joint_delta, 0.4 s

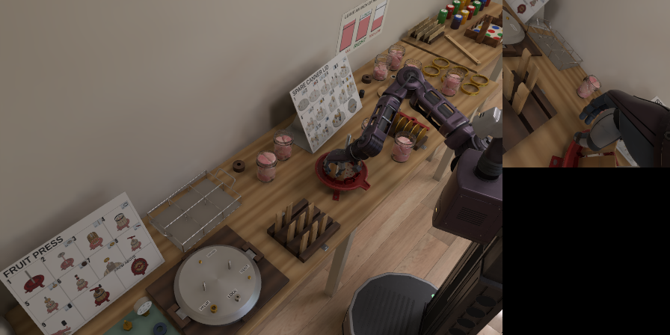R joints 111 32 -118 124 56 -72 106, 474 -63 196, 0 0 -100, 100 -8 0, 20, tips 12 23 104, 20 56 106, 6 56 105, -8 33 56, -18 33 50. Torso joints 642. Base. Camera 286 978 1331, 30 -61 -74, -90 -44 0

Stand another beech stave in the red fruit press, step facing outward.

R501503500501500501498500t500500500i500500500m500500500r500500500l500500500 B492612442
